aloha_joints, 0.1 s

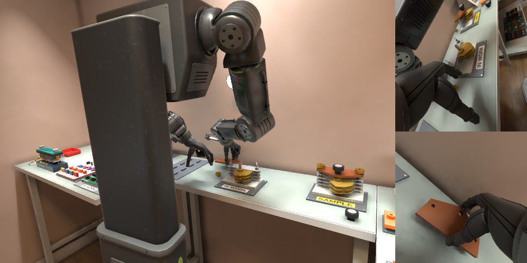R joints 30 3 -57 67 -8 -65 67, 535 6 42, 0 0 -100, 99 -14 0, 65, tips 13 2 106, 19 80 106, 5 80 105, -9 35 48, -18 35 43. L joints 70 39 -129 120 2 -37 72, 324 62 92, 0 0 -100, -53 85 0, 81, tips 12 10 103, 20 -87 105, 5 -89 106, -8 -34 55, -18 -33 50. Torso joints 882. Base. Camera -497 -403 425, 85 48 -20, 47 -88 -8
[1.224, 0.683, -2.248, 2.093, 0.039, -0.645, 1.250, 1.00, 0.012, 0.010, 0.103, 0.020, -0.087, 0.105, 0.005, -0.089, 0.106, -0.008, -0.034, 0.055, -0.018, -0.033, 0.050, 0.520, 0.049, -0.992, 1.161, -0.134, -1.126, 1.170, 0.81, 0.013, 0.002, 0.106, 0.019, 0.080, 0.106, 0.005, 0.080, 0.105, -0.009, 0.035, 0.048, -0.018, 0.035, 0.043, 0.882, 0.000, 0.000, 0.000]

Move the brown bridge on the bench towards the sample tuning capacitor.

[1.226, 0.683, -2.249, 2.095, 0.041, -0.647, 1.250, 1.00, 0.012, 0.011, 0.103, 0.020, -0.090, 0.104, 0.005, -0.090, 0.106, -0.008, -0.034, 0.055, -0.018, -0.032, 0.050, 0.524, 0.256, -0.994, 1.455, 0.061, -1.142, 0.938, 0.62, 0.014, 0.017, 0.106, 0.019, 0.073, 0.107, 0.005, 0.073, 0.105, -0.009, 0.034, 0.048, -0.018, 0.035, 0.043, 0.882, 0.000, 0.000, 0.000]
